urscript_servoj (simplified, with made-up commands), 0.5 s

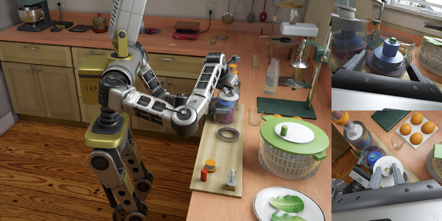R joints 80 26 -61 100 -106 83 18, 502 -7 1119, 36 45 -82, 78 -63 0, 28. L joints 22 16 -55 114 -49 -76 -114, 504 76 1008, 99 14 -9, 14 -99 0, 100. Torso joints 447. Base. Camera 334 -1221 1703, -7 87 -49, 100 9 0
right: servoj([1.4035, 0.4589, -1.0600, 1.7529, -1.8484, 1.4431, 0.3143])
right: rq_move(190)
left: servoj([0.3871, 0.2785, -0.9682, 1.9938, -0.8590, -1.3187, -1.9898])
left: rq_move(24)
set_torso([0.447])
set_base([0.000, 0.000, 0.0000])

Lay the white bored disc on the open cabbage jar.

right: servoj([1.4276, 0.3813, -1.0843, 1.6962, -1.8637, 1.4536, 0.3353])
right: rq_move(255)
left: servoj([0.3868, 0.2802, -0.9674, 1.9946, -0.8574, -1.3168, -1.9892])
left: rq_move(47)
set_base([0.000, 0.000, 0.0001])
